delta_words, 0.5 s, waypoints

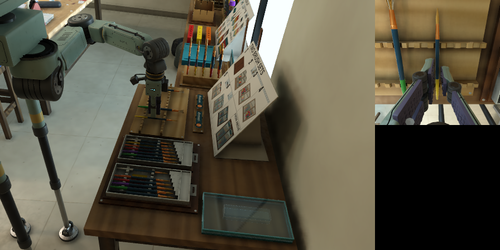R -62 663 930, 0 100 0, -6 0 -100, 10. Base. Camera 1517, 6 61 79, 100 -10 0

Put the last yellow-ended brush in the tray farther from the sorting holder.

R down 17 away 1 ccw 1
